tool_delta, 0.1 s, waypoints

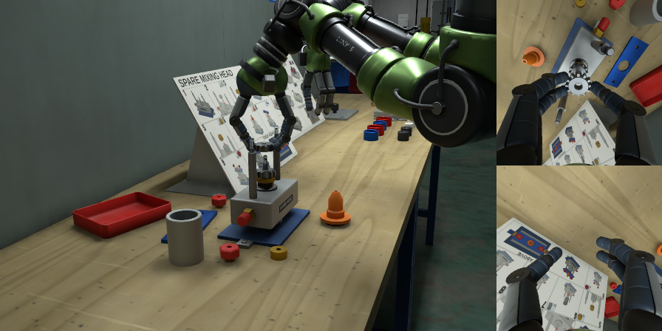R 161 190 1229, 0 100 -1, 34 -1 -94, 51, tips 0 -35 145, 12 33 147, -12 33 147. L 23 200 894, 1 100 1, -100 1 -4, 31, tips 0 25 145, 12 -24 147, -12 -23 147. Base. Camera 365, -1 26 96, 100 3 0

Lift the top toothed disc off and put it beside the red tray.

R500500500500500500501t500500500i500500500m500500500 L486517480500500500486t500492498i500506499m500506499 B500500500
